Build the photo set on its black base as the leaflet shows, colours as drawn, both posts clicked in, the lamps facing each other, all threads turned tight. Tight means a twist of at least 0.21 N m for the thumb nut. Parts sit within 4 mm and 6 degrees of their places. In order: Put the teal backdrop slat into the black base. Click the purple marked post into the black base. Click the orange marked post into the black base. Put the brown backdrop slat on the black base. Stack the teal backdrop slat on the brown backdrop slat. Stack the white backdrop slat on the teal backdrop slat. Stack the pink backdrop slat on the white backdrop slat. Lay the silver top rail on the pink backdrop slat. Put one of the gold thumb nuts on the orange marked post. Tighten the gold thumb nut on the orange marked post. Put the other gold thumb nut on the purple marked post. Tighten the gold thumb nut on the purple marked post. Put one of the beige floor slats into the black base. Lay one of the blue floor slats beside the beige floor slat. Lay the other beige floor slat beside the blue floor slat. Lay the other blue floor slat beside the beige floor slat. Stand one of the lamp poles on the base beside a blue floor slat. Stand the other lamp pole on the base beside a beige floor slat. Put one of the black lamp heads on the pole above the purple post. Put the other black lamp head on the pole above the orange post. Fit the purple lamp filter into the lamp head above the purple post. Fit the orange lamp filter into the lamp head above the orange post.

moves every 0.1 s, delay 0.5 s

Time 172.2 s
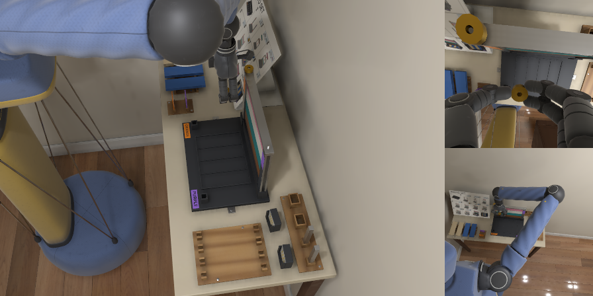C554 R502732473500600501519501402019t500477658i515519660m485519660e481596383

R523485445499489500500
R523489445499489500500e479501474
R521498447499490499500e483504479
R518507453498492499500e487509481
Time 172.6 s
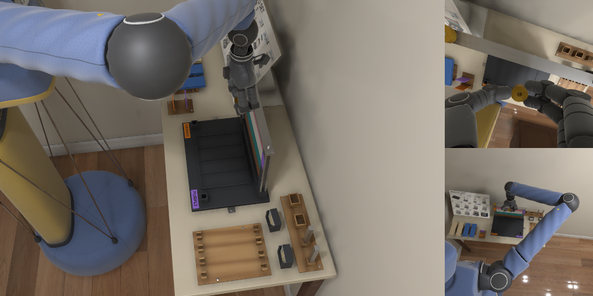C554 R512720451500600501538501408019t500477658i515519660m485519660e470593363

R511516468498495499500e495512489
R505518485499497499500e501511497
R500511496
hold
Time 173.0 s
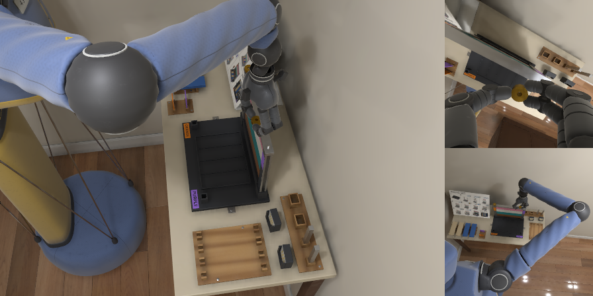C554 R523715426500600501554501416019t500477658i515519660m485519660e459593348

R498498502
hold
hold
R500499503
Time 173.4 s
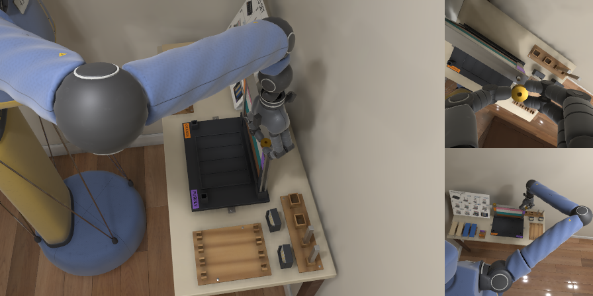C554 R527722414500600500560500420019t500477658i515519660m485519660e455596343

R502499505500500501500
R502499506
R502499506
R502499505499500500500
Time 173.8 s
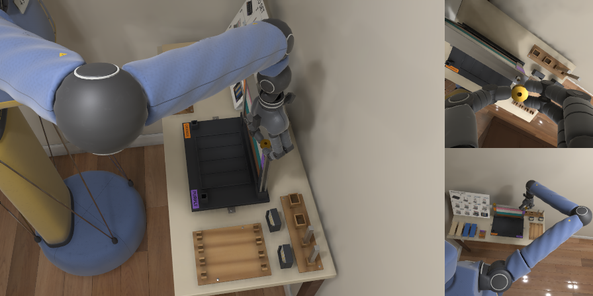C554 R527722414501600500560500420019t500477658i515519660m485519660e455597343

R502499505
R502500505
R501501504
R500503502
